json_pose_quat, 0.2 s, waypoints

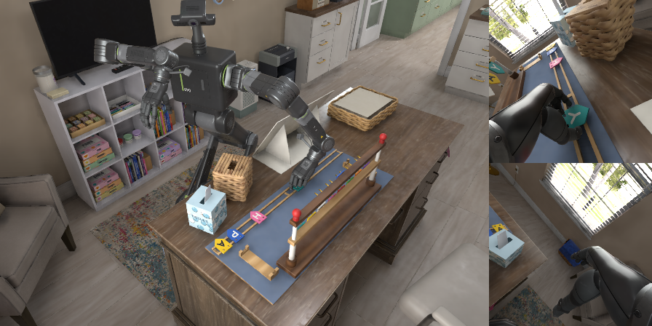R 430 77 1148, 0 0 -100, 100 0 0, 96, tips 15 -12 123, 21 106 124, 4 106 125, -13 107 122, -28 104 102. L 195 562 811, -4 -14 -99, -95 31 0, 31, tips 15 -15 124, 15 -78 125, 7 -44 74, -10 -40 66, -21 -39 59. Base. Camera 1325 866 1838, -70 -35 -62, -43 90 -1
{"right": {"position": [0.430, 0.077, 1.148], "rotation": [0.000, 0.707, 0.708, -0.003], "gripper": 0.096, "thumb": [0.015, -0.012, 0.123], "index": [0.021, 0.106, 0.124], "middle": [0.004, 0.106, 0.125], "ring": [-0.013, 0.107, 0.122], "little": [-0.028, 0.104, 0.102]}, "left": {"position": [0.195, 0.562, 0.811], "rotation": [0.058, 0.588, -0.806, 0.042], "gripper": 0.031, "thumb": [0.015, -0.015, 0.124], "index": [0.015, -0.078, 0.125], "middle": [0.007, -0.044, 0.074], "ring": [-0.010, -0.040, 0.066], "little": [-0.021, -0.039, 0.059]}, "base": [0.000, 0.000, 0.000]}

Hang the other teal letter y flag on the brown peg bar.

{"right": {"position": [0.430, 0.076, 1.148]}, "left": {"position": [0.195, 0.562, 0.806], "rotation": [0.057, 0.587, -0.806, 0.041], "thumb": [0.015, -0.016, 0.124], "little": [-0.021, -0.040, 0.060]}}
